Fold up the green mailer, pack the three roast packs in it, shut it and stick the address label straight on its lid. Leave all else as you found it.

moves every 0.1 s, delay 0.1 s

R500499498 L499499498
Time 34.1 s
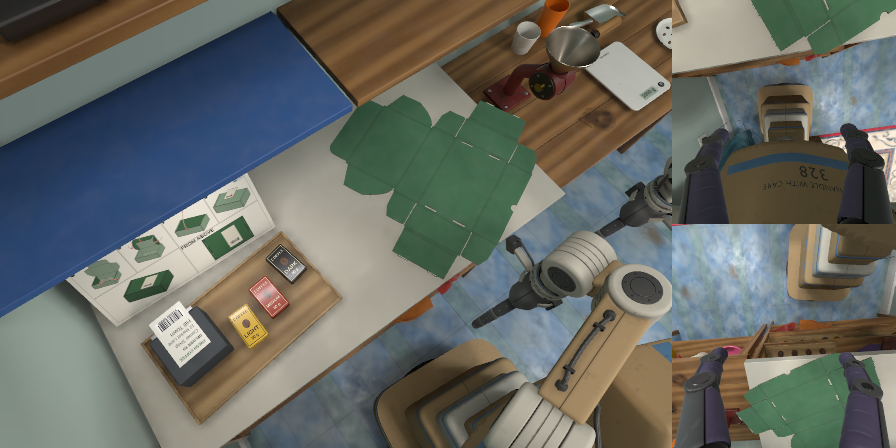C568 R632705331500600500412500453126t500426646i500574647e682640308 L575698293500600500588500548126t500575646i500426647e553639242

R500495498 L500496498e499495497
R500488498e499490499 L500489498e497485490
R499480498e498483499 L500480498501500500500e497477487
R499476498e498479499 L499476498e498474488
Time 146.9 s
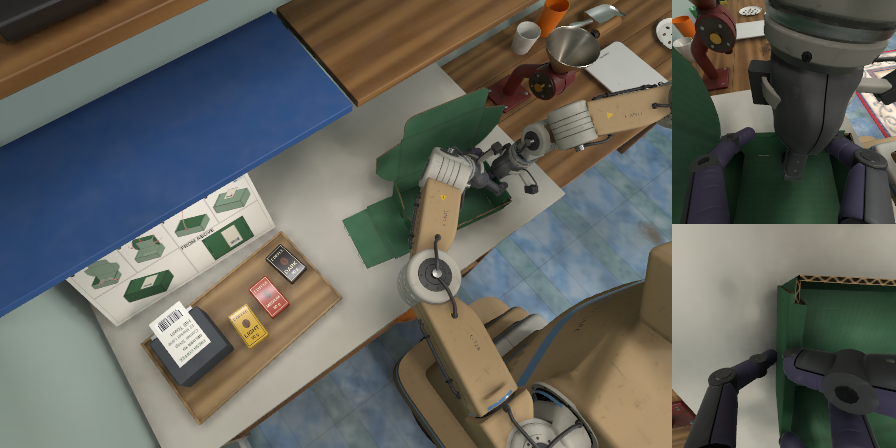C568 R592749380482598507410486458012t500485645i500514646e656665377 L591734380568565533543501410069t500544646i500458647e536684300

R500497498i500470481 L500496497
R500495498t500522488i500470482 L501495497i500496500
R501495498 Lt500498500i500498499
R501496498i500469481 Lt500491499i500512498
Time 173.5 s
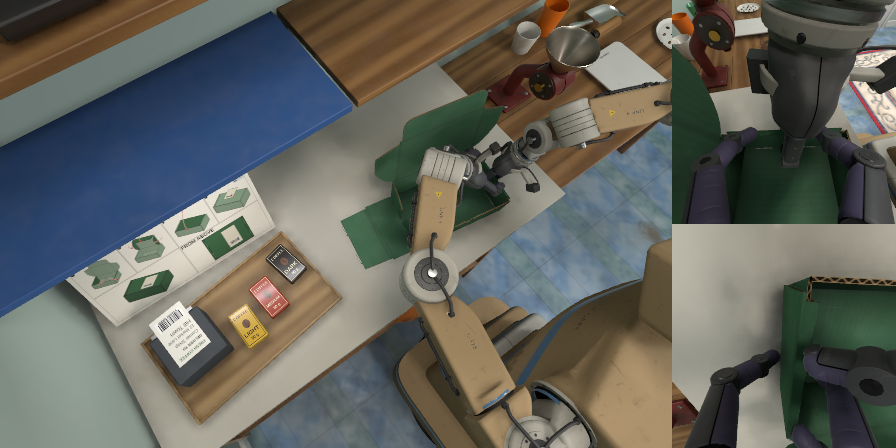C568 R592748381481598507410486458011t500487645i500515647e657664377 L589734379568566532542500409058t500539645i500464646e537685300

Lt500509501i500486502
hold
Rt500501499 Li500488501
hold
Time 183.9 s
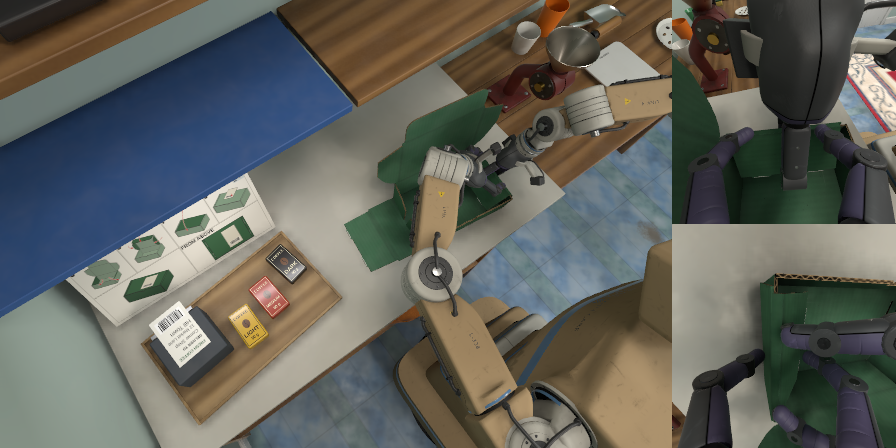C568 R589743380470595500415473456043t500470646i500530647e664665380 L590734380568566532540503409071t500544646i500456647e538685301

hold
R499504498502500497500t500505500i500495500 L499500497497496500500
R499509498504500494500 L497494497497493500500i500501501
R500510498504500493500t500502500i500499500 L491490494t500500501
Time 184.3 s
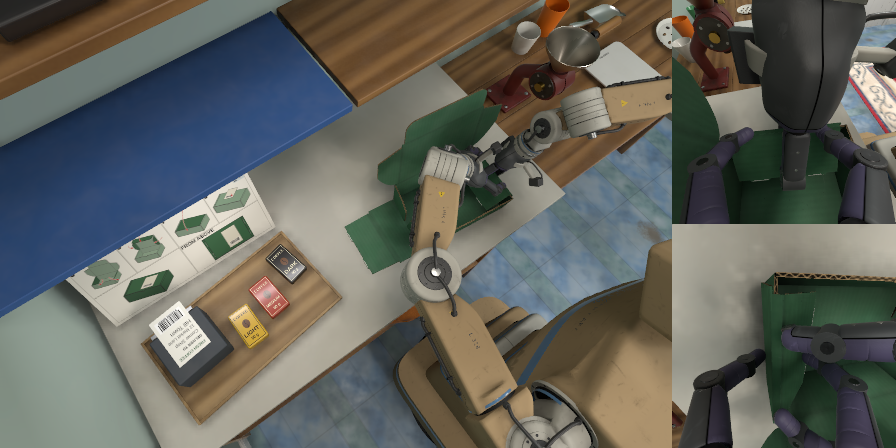C568 R589744380472596501414476455039t500472646i500528647e662665380 L589734380567566533543501410071t500545646i500457647e537685301

R502510499503500493500t500503499i500492498 L485489490t500499500
R502508499502500495500t500504498i500492497 L479497486502499496500
R502506499502500497500t500506499i500489498 L476504485504499492500
R501504499t500506499i500490498 L483504489502500494500t500499500i500500499
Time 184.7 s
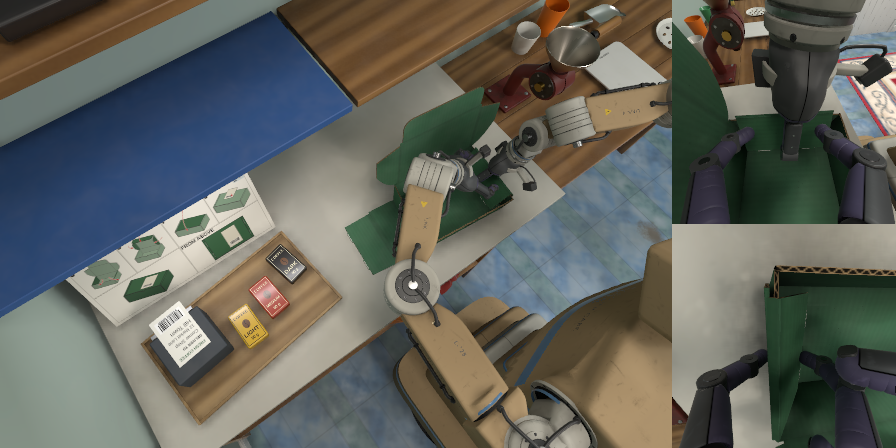C568 R589748381480598505412485454032t500475645i500524645e656665377 L582732377568563537547501412070t500544646i500457647e529686296

Ri500490498
Rt500507498i500490498
Rt500508498i500489497
Rt500508498i500487497
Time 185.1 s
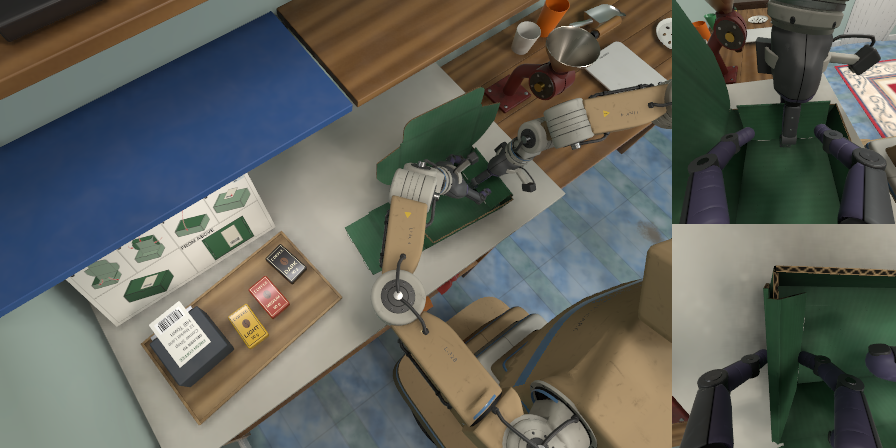C568 R589748381481598506412486454030t500476645i500523645e655665377 L579732375571560537546500411069t500543646i500457646e524690293

hold
Rt500507498i500488497 L501499499
Rt500506499i500490498 L501499500
Rt500505499i500491498
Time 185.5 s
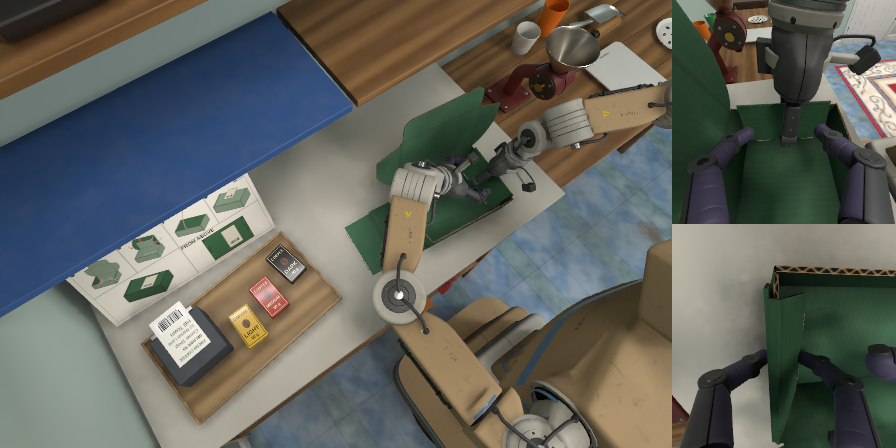C568 R589749381481598506412486454029t500477645i500522645e655665377 L579732375571560537546500411069t500543646i500457646e524689293

Rt500504499i500492498
Ri500493499
Rt500503499i500494499
R502502499t500510497i500485496 L498503497502500498500t500509500i500491500
R503502500t500516494i500476491 L494511495503500495500
R504502500t500516494i500475490 L494519495503500493500
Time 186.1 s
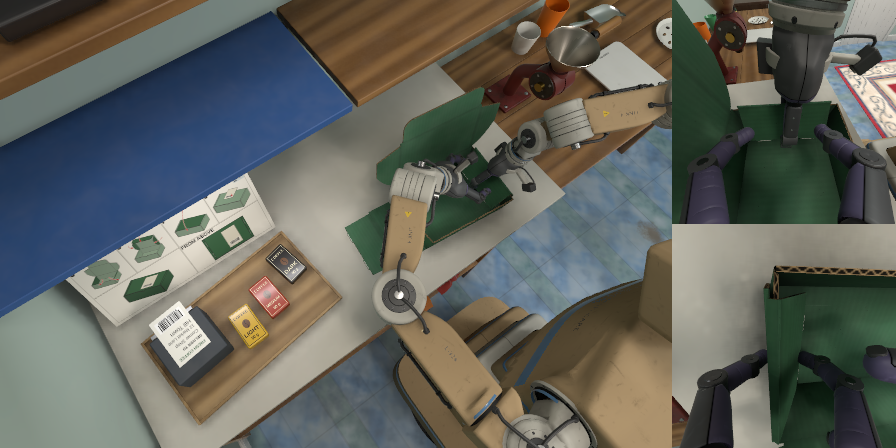C568 R589749381481598506412486454028t500477645i500522645e655665377 L578734375572558538546500411077t500548646i500453647e522693291

R504502500t500517494i500473489 L499524498503500494500
R505502501i500472489 L507525501503500496500
R506501501t500517494i500471488 L513521504502500497500
R506501501i500469487 L513515505
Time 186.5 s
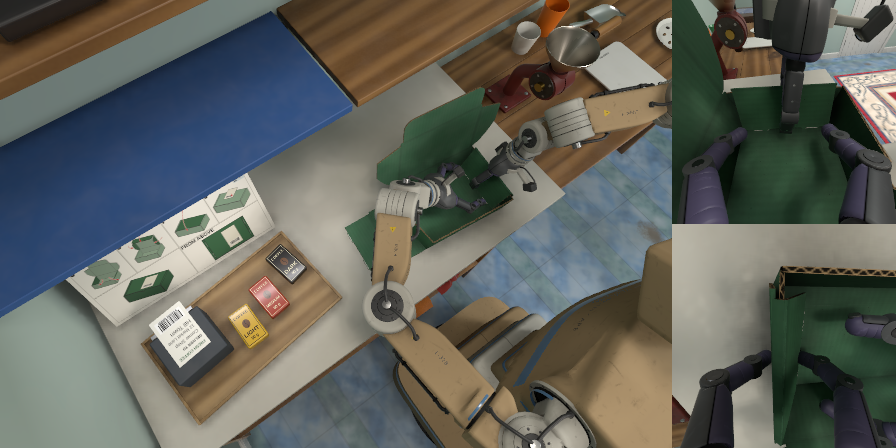C568 R590749381481598506412486454025t500480644i500522645e656665377 L578743375576551540546500411087t500552646i500449646e522701290

R504500501t500518493i500469486
Rt500518493i500468486 L502500499
Rt500519492i500467485
Rt500520492i500466484
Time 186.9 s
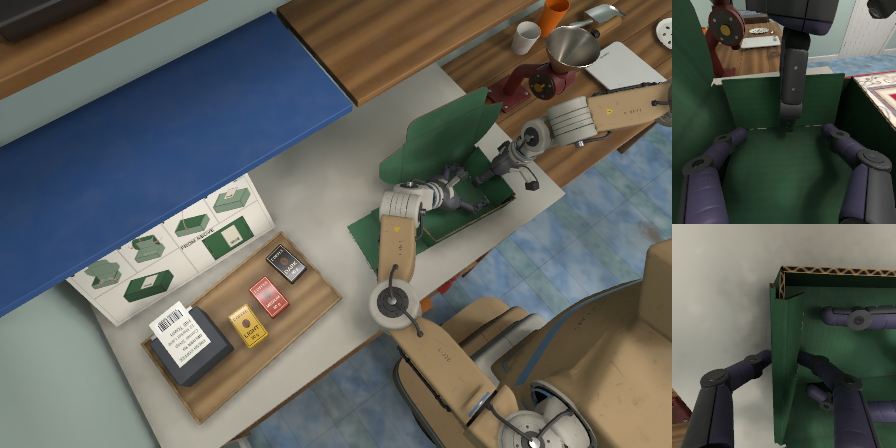C568 R591749382481598506412486454024t500480644i500521645e657665378 L581747376577550540546500411087t500552646i500449646e525703292

Rt500521491i500466483
hold
Rt500517493i500471487 L503500499500499500500
Rt500514495i500475490 L505503499500498500500
Rt500512496i500477492 L508504500500498500500
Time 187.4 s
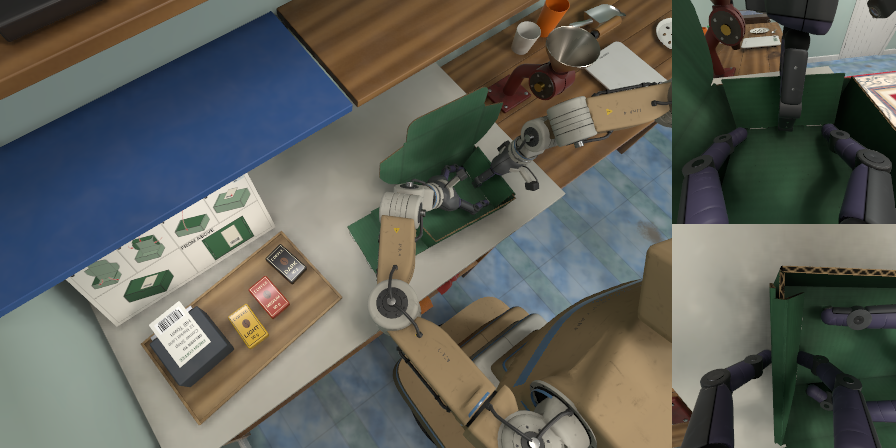C568 R591749382481598506412486454024t500480644i500521645e657665378 L581747376577550540547500412087t500552646i500449646e525704291

Rt500511496i500479492 L508503502
Rt500510497i500481493 L509502503
Rt500509497i500482494 L508501503
Ri500483494 L508500502
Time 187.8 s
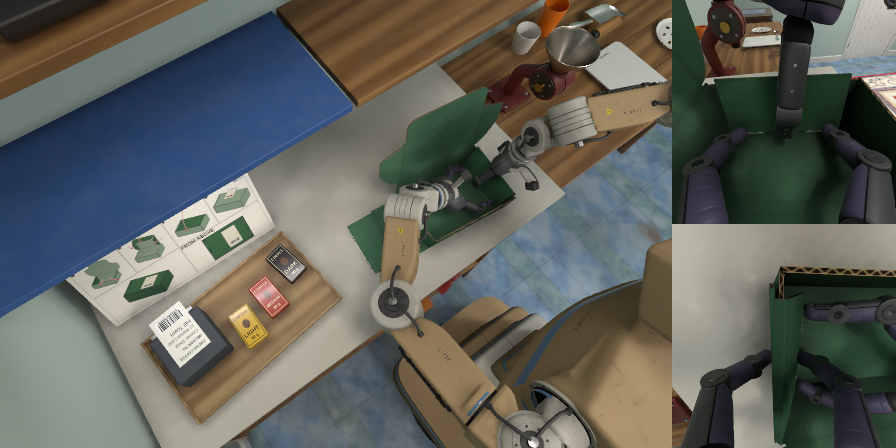C568 R591749382481598506412486454025t500480644i500521645e657665378 L584749378576550542548500412087t500552646i500449646e526706292

Rt500508497i500485495 L508500502
Rt500508498i500489496 L507500501i500499501
Rt500508498i500492497
Ri500493498 L505500500
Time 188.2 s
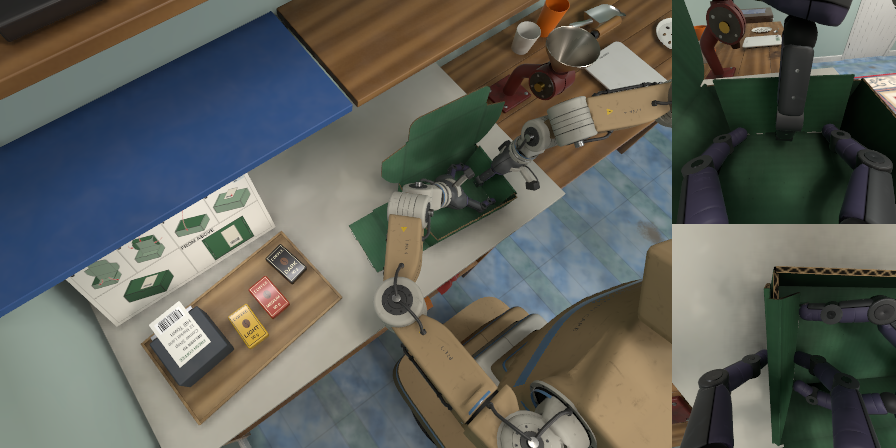C568 R592749382482598506412487454024t500478645i500518645e657665378 L586749379576550542548500412088t500553646i500448646e528706293

Rt500507498i500494498
hold
Rt500510497i500492497
R499499497499499501500t500518494i500480492
R499499497499498501500t500525489i500471485 Li500499500
R500499497500498501500t500525489i500471485
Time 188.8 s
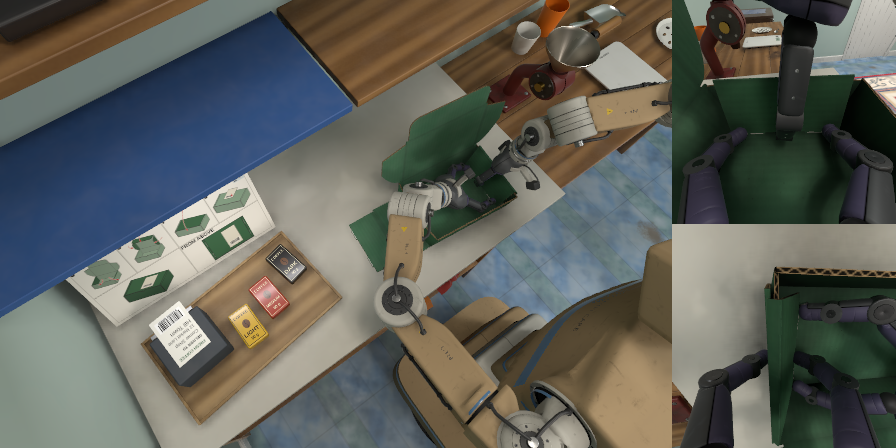C568 R592749382482598506412487454022t500478645i500517645e657665378 L586749379576550542548500412088t500553646i500449647e528706293

R501499497t500527488i500470484 Li500498500
R501498498t500526489
R502498499 L503499499t500499500
R502497499i500469484
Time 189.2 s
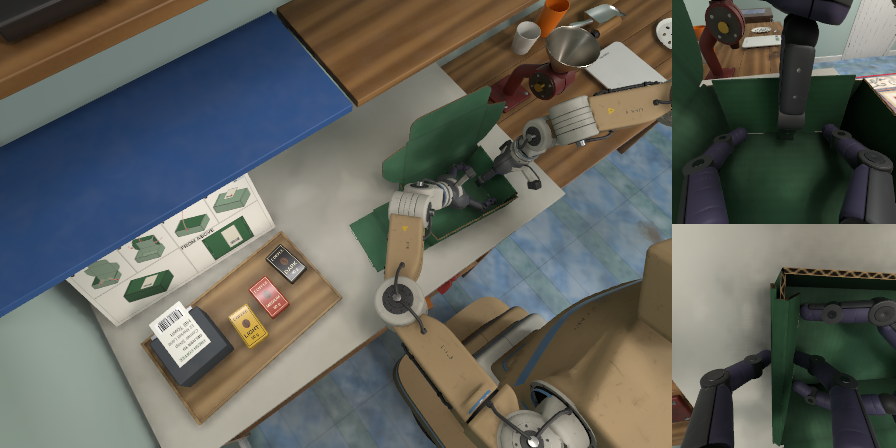C568 R593749382482598506413487453020t500480644i500517645e658665378 L587750379576550542548500412088t500553646i500448647e528706293

R502497499
Lt500499500
hold
hold
L490480492499500502500t500495500i500505500e489484496
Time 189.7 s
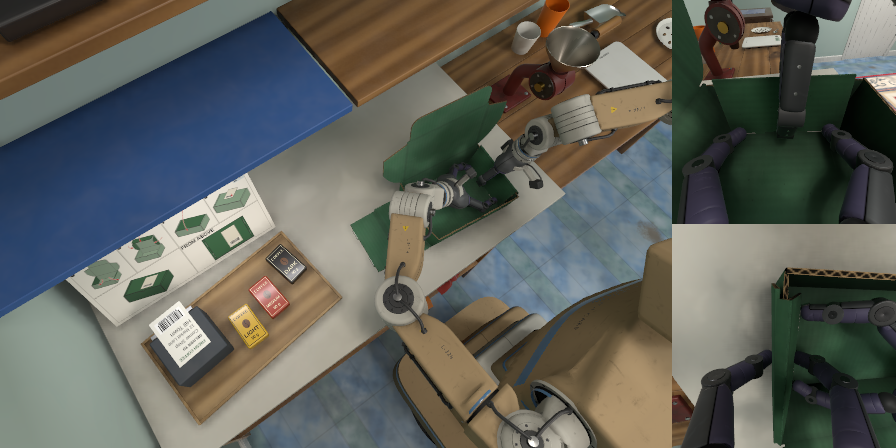C568 R594749382481598506413486453020t500481644i500517645e659665378 L587749379576550542548500412088t500553646i500448647e528706294

L479461485498501504500
Rt500523490i500467482 L472456478
L469460475t500498500i500505500
L465466472i500505500
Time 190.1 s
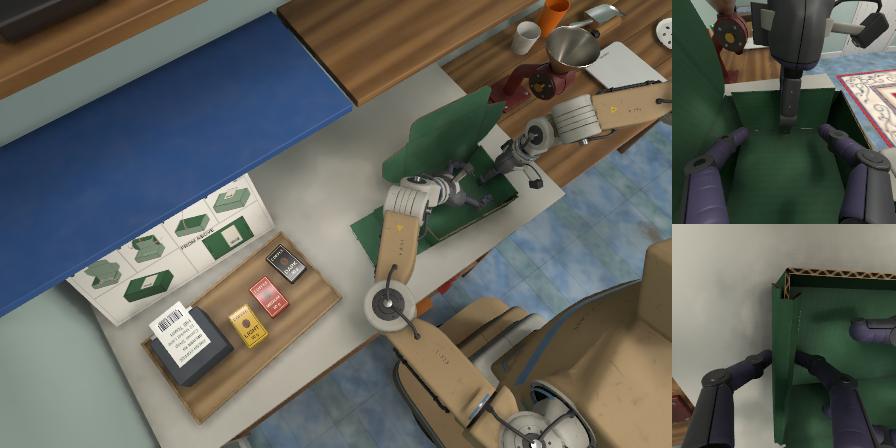C568 R593748382481598506413486453020t500481644i500517645e659665378 L578736373574553541548500412079t500548646i500452647e517696286

L463471470500501498500t500503500i500501500
L461480468502501496500t500491500i500516499
L459488466503501495500t500497500i500502500
L458497466502501494500t500496500e481501465
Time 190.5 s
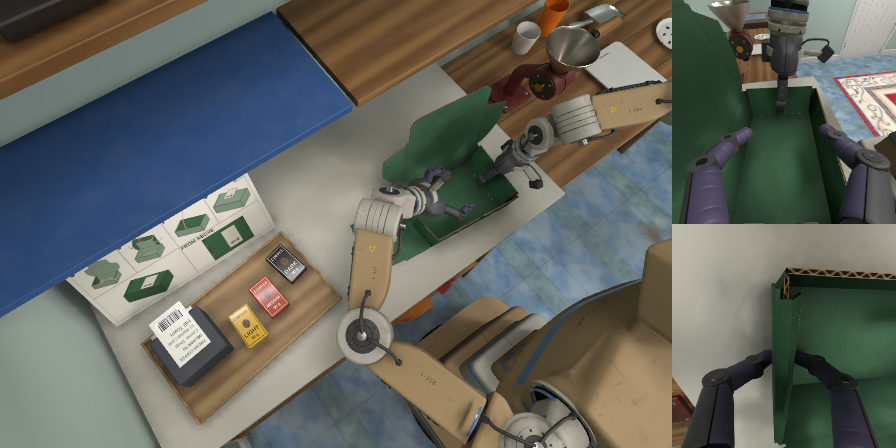C568 R593748382481598506413486453020t500481644i500517645e659665378 L563726362575551542548501412073t500547646i500457647e509694276

L457502467503501493500
L457509470504501492500
L457517475504501491500
L460523483505500491500
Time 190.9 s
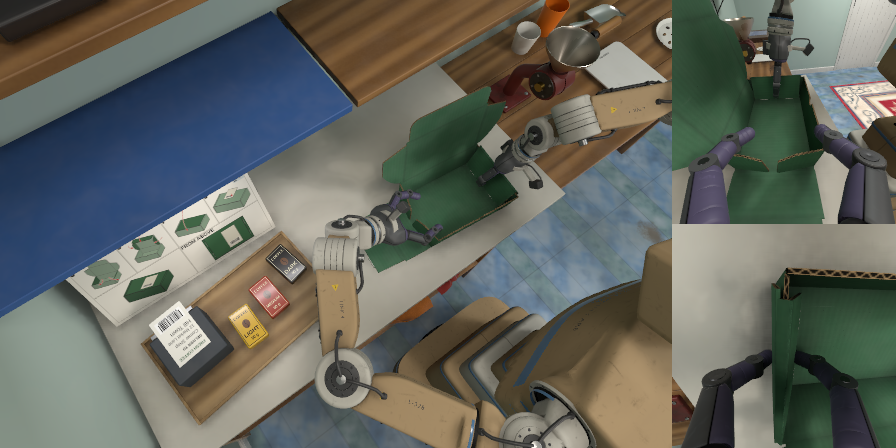C568 R593748382481598506413486453020t500481644i500517645e659665378 L544727348580541544548500412069t500543646i500458647e501696261

L465526490505500491500
L478519495503500494500
L492507499502500498500
L500501499
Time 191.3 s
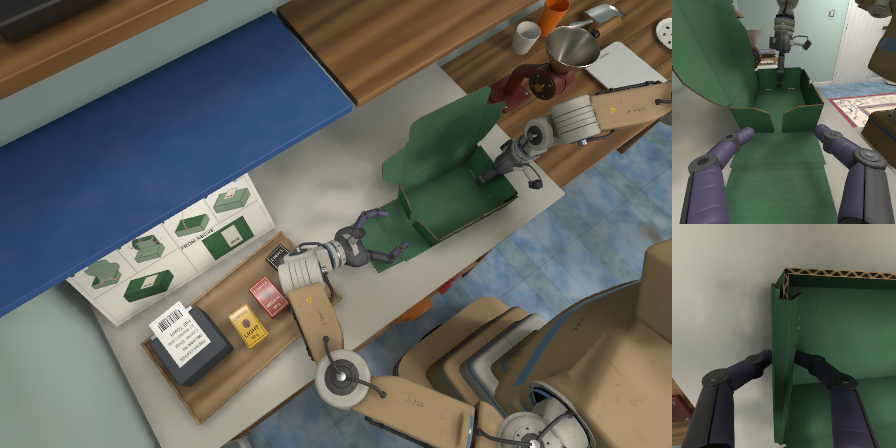C568 R593749382481598506413486453020t500481644i500517645e659665378 L529736344584528546548500412069t500543646i500457647e501699261

hold
hold
hold
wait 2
L504497500
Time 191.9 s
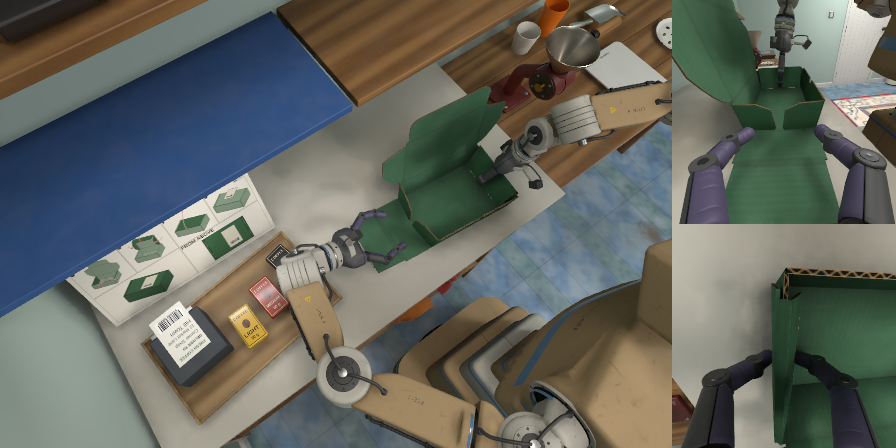C568 R593748382481598506413486453020t500481644i500517645e659665378 L528737344585527546548500412069t500543646i500457647e501699262

hold
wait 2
Lt500503500i500496500
Lt500519500i500481500
Lt500539494i500461494
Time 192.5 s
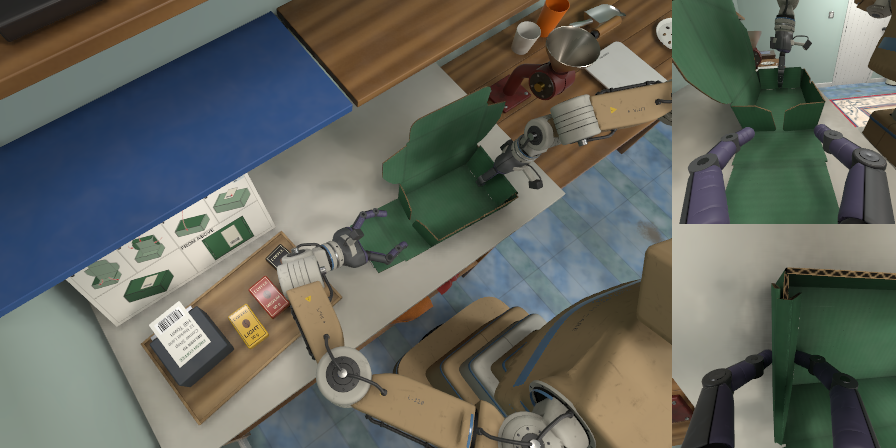C568 R593748382481598506413486453020t500481644i500517645e659665378 L529737344585527546548500412073t500545646i500455647e501699262

Lt500549484i500449485
Lt500538481i500459482
Lt500521486i500476486
hold
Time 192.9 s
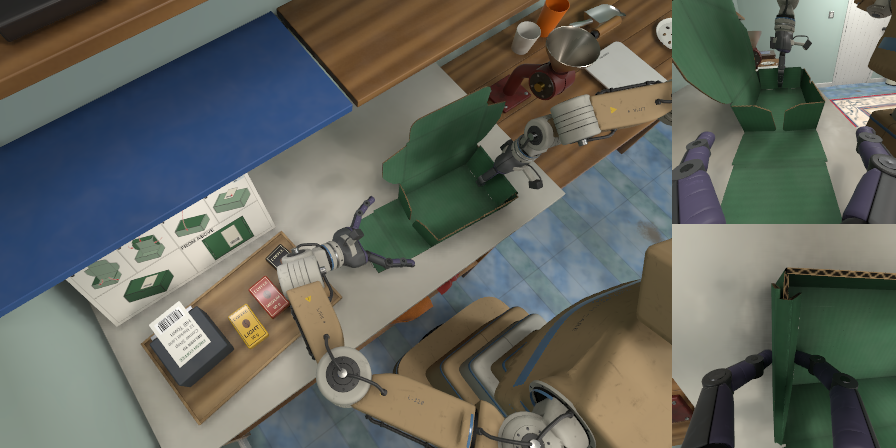C568 R593748382481598506413486453020t500481644i500517645e659665378 L529737344585527546548500412126t500594633i500404634e501699262

Lt500504496i500496497
Lt500501498
Rt500517493i500474488 L504499500
Rt500506498i500491497 L512504507500500499500
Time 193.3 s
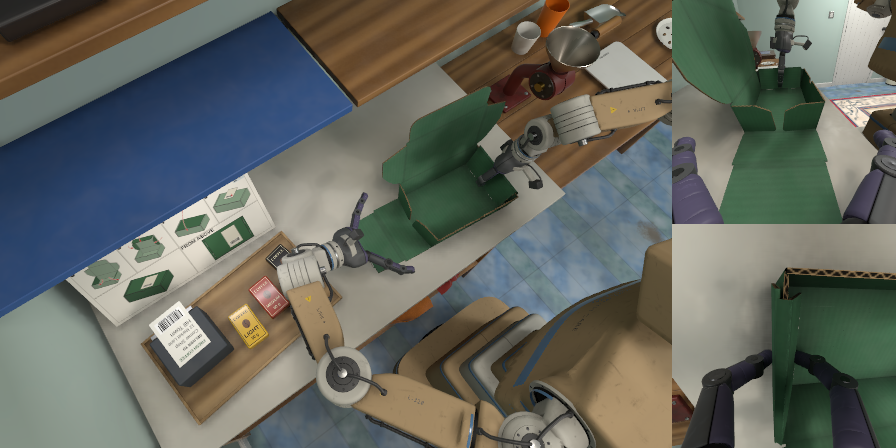C568 R593748382481598506413486453020t500481644i500517645e659665378 L529737344585527546548500412126t500600628i500398629e501699262

Rt500499500i500501500 L520509514501499498500t500501499
Rt500499500i500501500 L524511517501499498500
L524510516501499498500
L526506516
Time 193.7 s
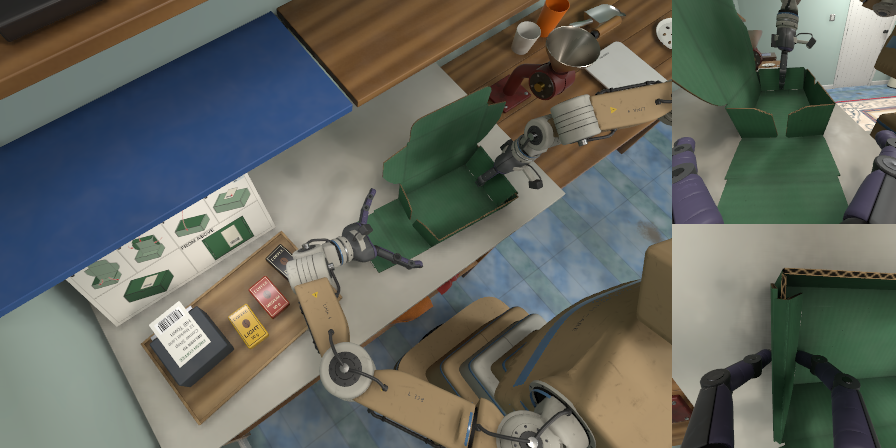C568 R593748382481598506413486453026t500478645i500521646e659665378 L537741350585525547548500412126t500601626i500398629e505706266

L527502515
Rt500501499i500498499 L528500514
L526499512
Rt500502499i500497499 L516498507
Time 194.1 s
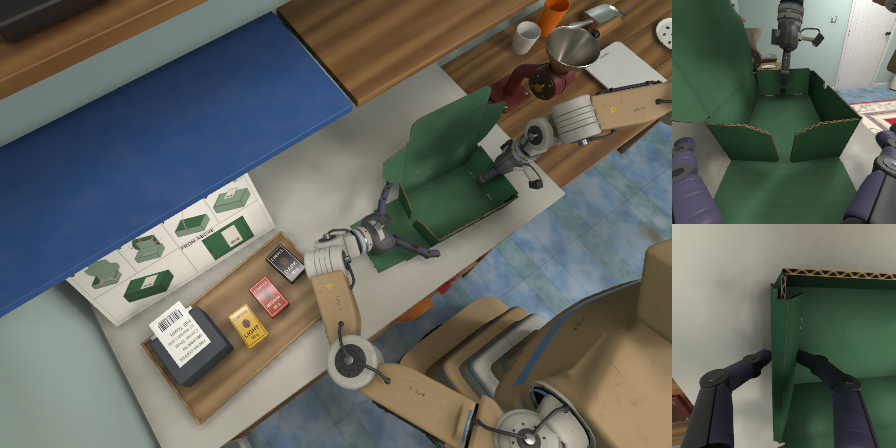C568 R593748382481598506413486453027t500478645i500521646e659665378 L547743356585524547548500412126t500602626i500398629e507710269

L508498503
Ri500496499
hold
Rt500503499
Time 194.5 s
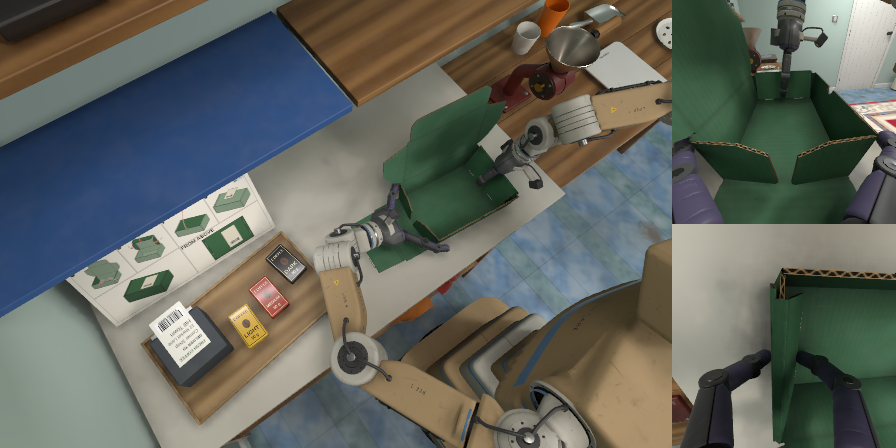C568 R593748382481598506413486453026t500478645i500521646e659665378 L550743358585524547549500413126t500602626i500398629e508711270

Ri500496499
hold
Rt500503499i500495499
hold
R502499499t500504499 L501499498
hold
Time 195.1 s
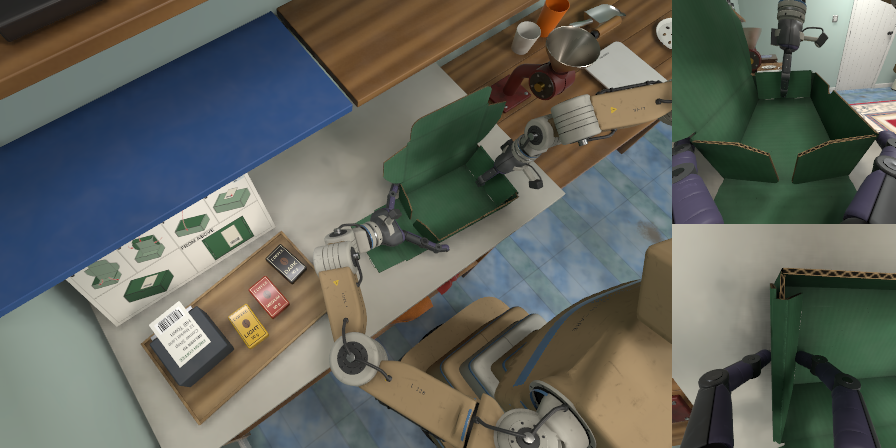C568 R593748382481598506413486453025t500478644i500520646e659665378 L550743358585524547549500413126t500602626i500398629e508711270

hold
Ri500495499
hold
Lt500499501i500501501
Lt500493507i500508506
Lt500483514i500518513
Lt500477517i500524515
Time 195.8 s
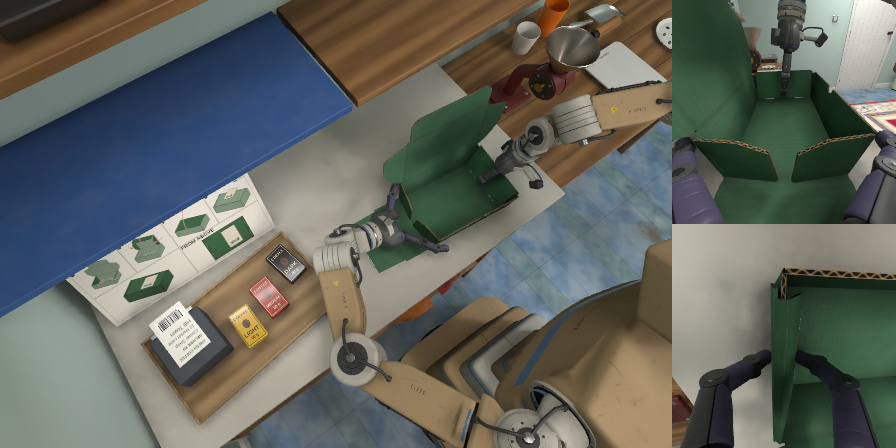C568 R593749382481598506413486453025t500479644i500520646e659665378 L550743358585524547549500413126t500600628i500400630e508711270

Rt500504499i500495498 Lt500479513i500522513
hold
Lt500489506i500514507
Ri500498499 Lt500489505i500516507
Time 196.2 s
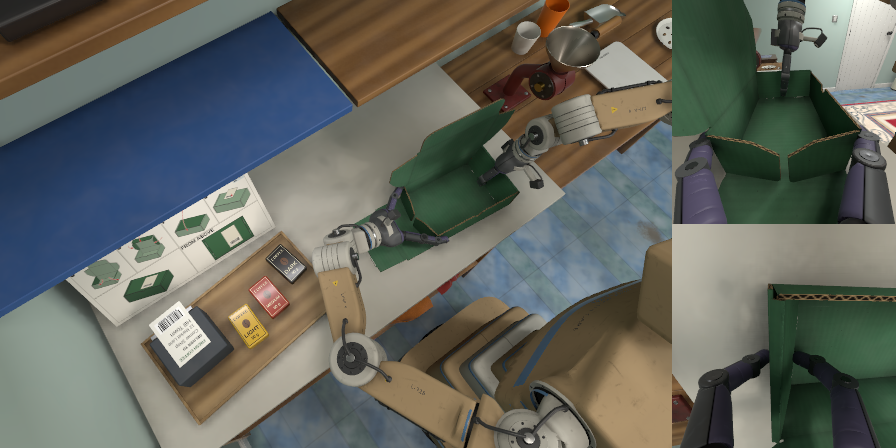C568 R594749383482598506413487453023t500477645i500517645e659665379 L550743358585524547548500413126t500582642i500414641e508711270

Rt500506499i500499500 Lt500487506i500518508
Rt500506498 Lt500499500i500496498
Rt500507498i500500501 Li500493496
Ri500501500 Li500492495
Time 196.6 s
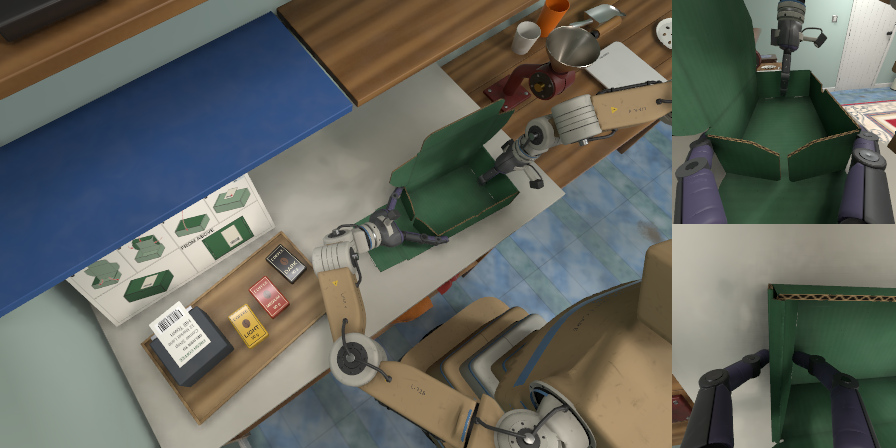C568 R594748383482598506413487453023t500477645i500517645e659665378 L550743358585524547548500412126t500582642i500414641e508711270

Lt500499501
Li500504503
Rt500506498 Li500507505
hold
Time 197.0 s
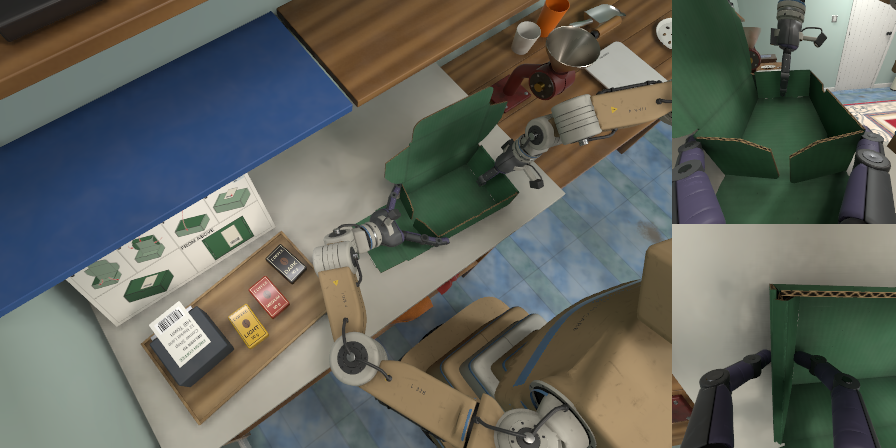C568 R594749383482598506413487453023t500479645i500519645e659665378 L550743358585524547548500412126t500586640i500405635e508711270

hold
hold
hold
Rt500506498 Li500511507
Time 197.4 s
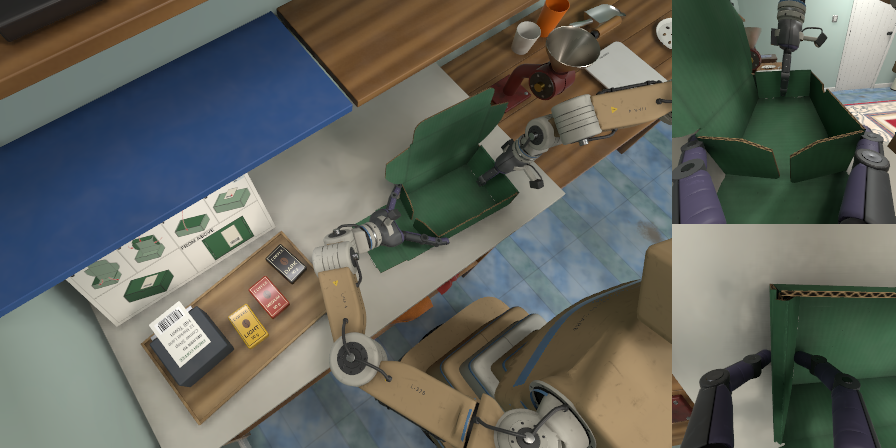C568 R594749383482598506413487453024t500479645i500519645e659665379 L550743358585524547548500413126t500586640i500406636e508711270

Li500514508
Li500513507
Lt500496502i500509505
Ri500500501 Lt500495503i500506503
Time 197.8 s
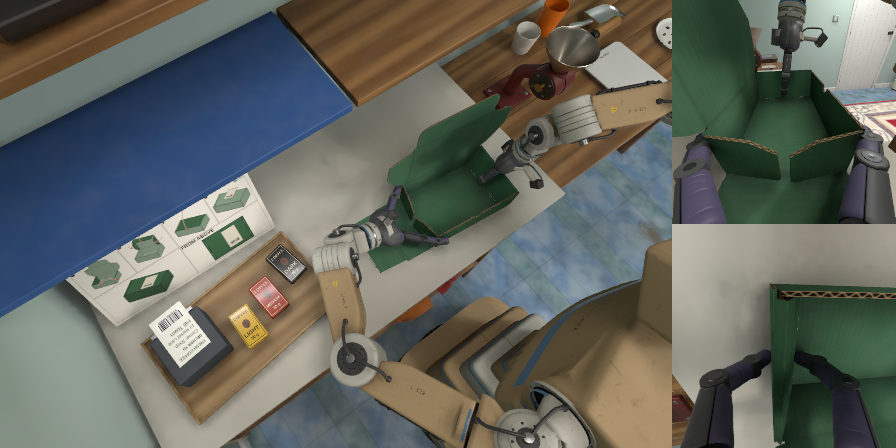C568 R594749383482598506413487453023t500479645i500519645e659665379 L550743358585524547549500413126t500586640i500413640e508711269

Li500504502
hold
hold
hold
R501500499t500508498i500487495
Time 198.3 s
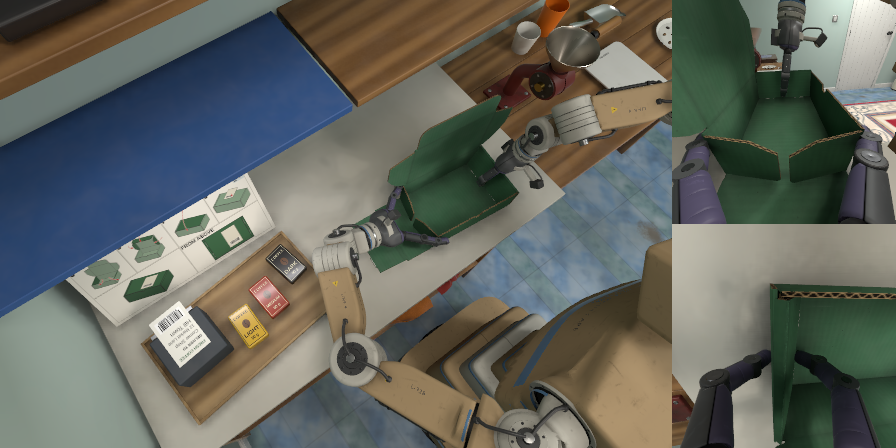C568 R594749383482598506413487453024t500479644i500520646e659665379 L550743358585524547549500413126t500586640i500412639e508711269

R502500498t500516494i500473488
R503500499t500524490i500464481
R503500499t500522490i500475487
R503499499t500524489i500481491
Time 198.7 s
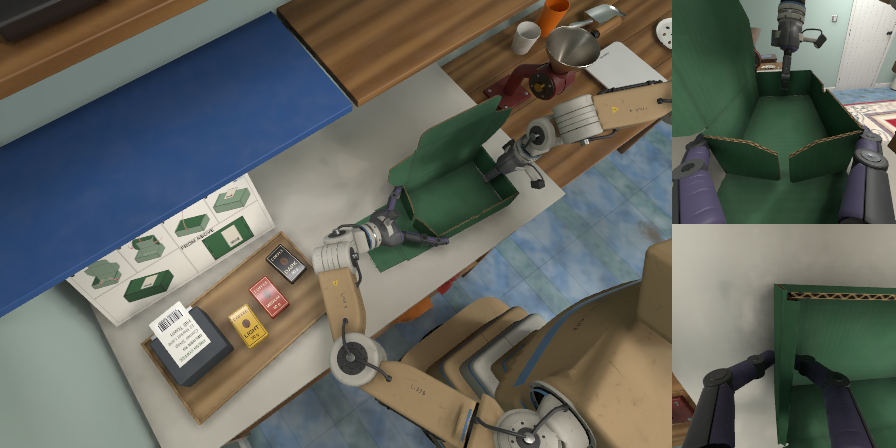C568 R595749383482598506413487453004t500484643i500504641e660665379 L550743358585524547548500412126t500585640i500412639e508711270

R503498500i500480490
R503498500t500523489i500478489
R503498500i500477487
hold
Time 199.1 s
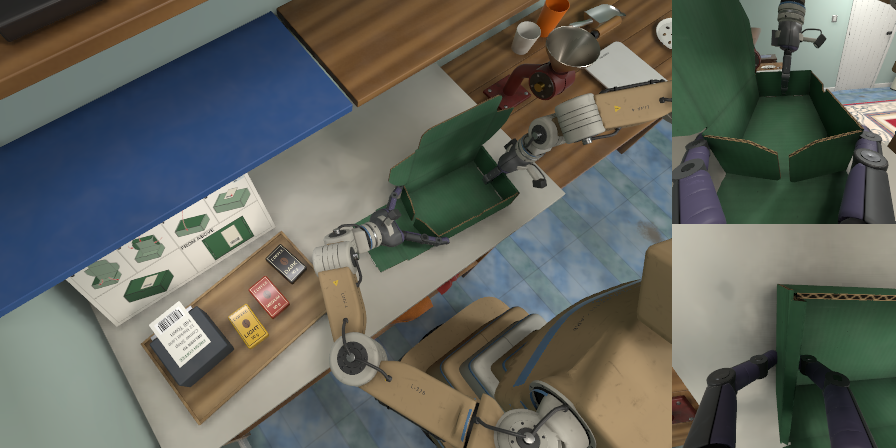C568 R596749383481598506413486453003t500487644i500507643e661665379 L550743358585524547548500412126t500585641i500412639e508711270

R501498499500499500500
R501498499
hold
Li500506503
Li500507504
L498498498i500508504
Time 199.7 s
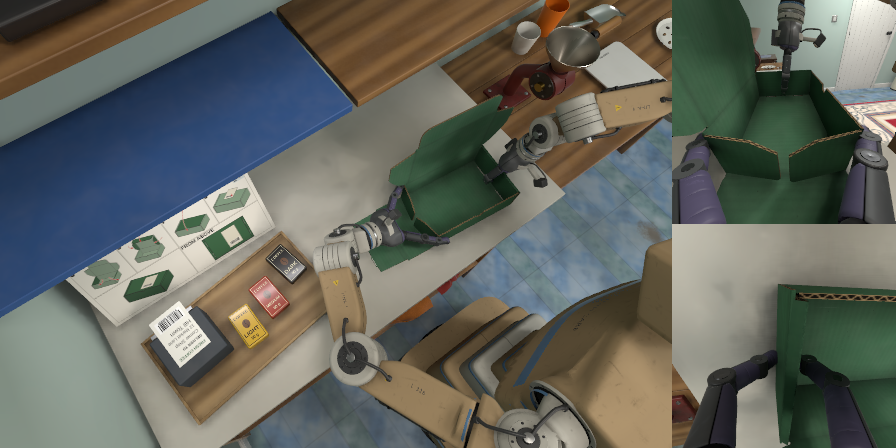C568 R596749383481598506413486452003t500487644i500507643e661665379 L550743358585524547548500412126t500585641i500412639e508711270

L484495490i500507504
L472492483
L479493486i500505503
L493496494
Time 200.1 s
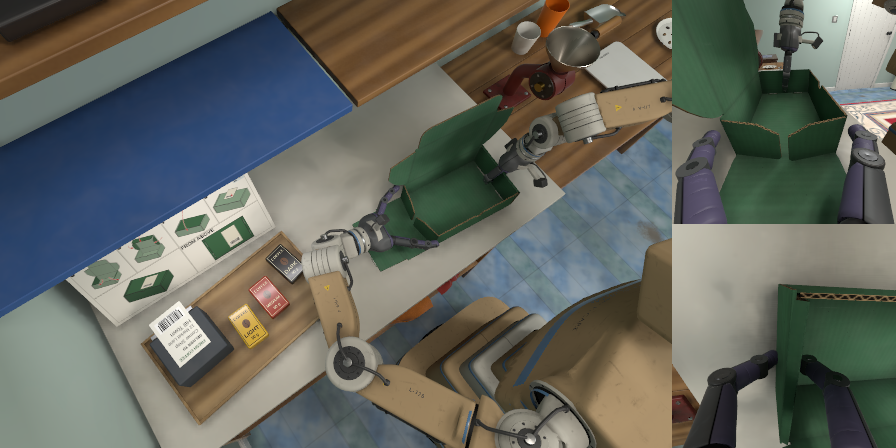C568 R596749383481598506413486452003t500487644i500507643e661665379 L542741354585524548549500413126t500582643i500419643e506708267

L501498498
Li500501500
L503497496t500494502i500512503
Rt500522488i500477488 L504491485498500503500t500482503i500518503e492496484
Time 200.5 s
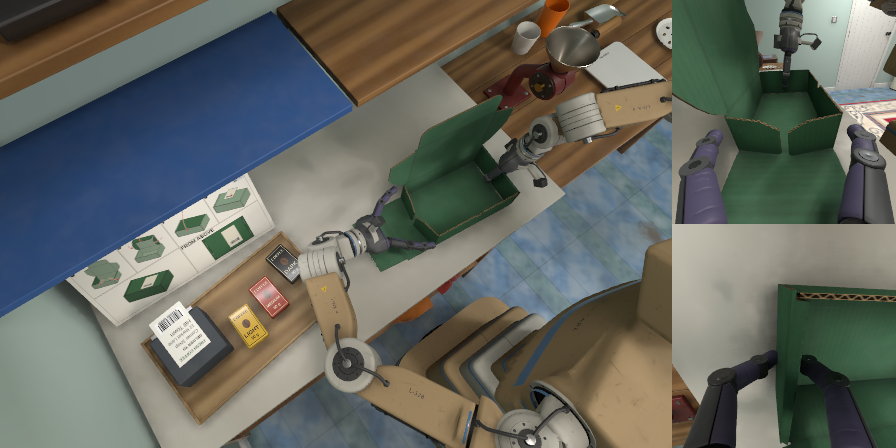C568 R596749383481598506413486452003t500487644i500507643e661665379 L541741353585524547549500413126t500581643i500421644e505707267

L505484474497501505500i500517502e487492473
L508476479496501508500t500488501i500513501
L512471491495501510500t500494500i500512500
L519472505494501510500t500496500i500512500
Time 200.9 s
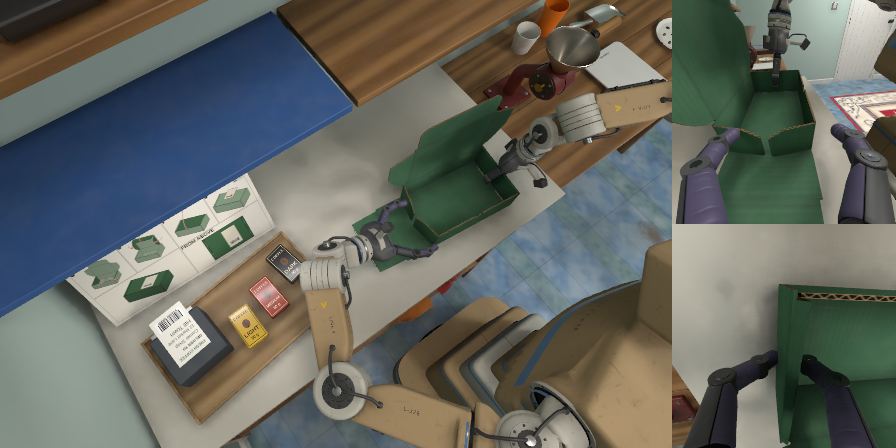C568 R596749383481598506413486452003t500487643i500507643e661665379 L544732346582536545548500412102t500562646i500443647e500702257

L524476514494501510500t500496500i500511500
L528482520495501509500t500495500i500510500
L530488522496500508500t500492500i500505500
L531492523497500506500t500491500i500504500
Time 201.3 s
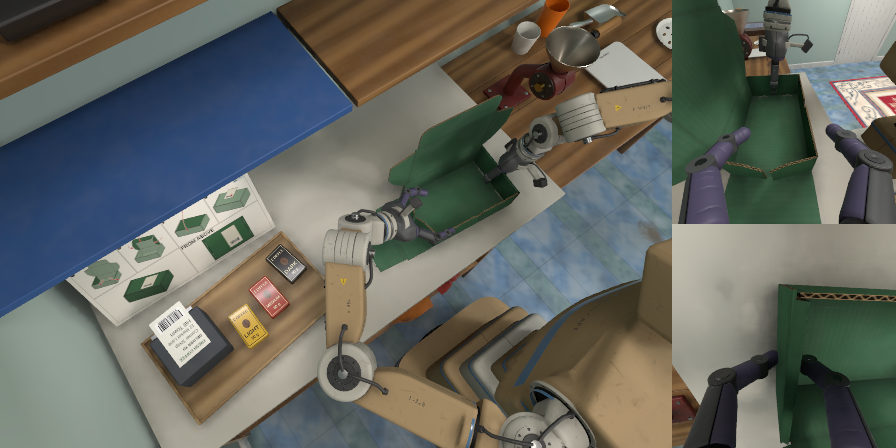C568 R596749383481598506413486452003t500487643i500507643e661665379 L553725352577548541547500412086t500556646i500454647e502696265

L532493522497500506500t500490500
L532495522497500506500t500500499
L532498522498499505500t500496500i500513499
L532500522498499505500t500499500i500501500
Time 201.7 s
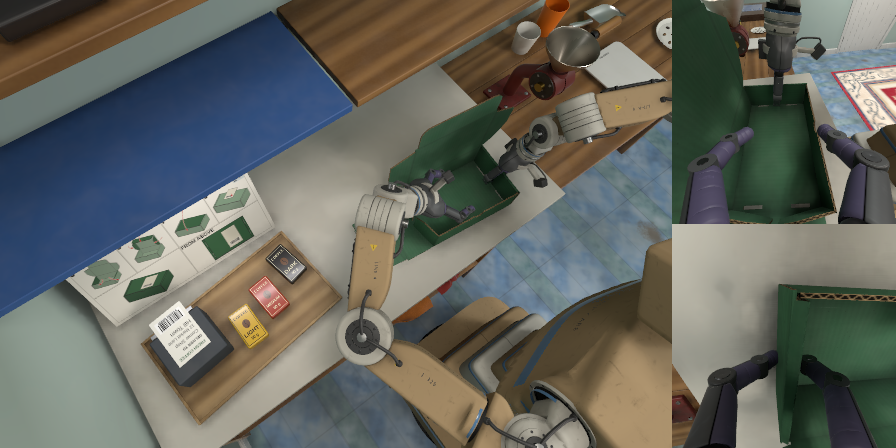C568 R596749383481598506413486452003t500487643i500507643e661665379 L567724362573557538547500412075t500549646i500457647e510691278

L530501520498500504500t500496500
L531503520498500504500i500499500
Rt500522487i500478489 L531504520499499504500t500497500i500497500
L532505520499499504500
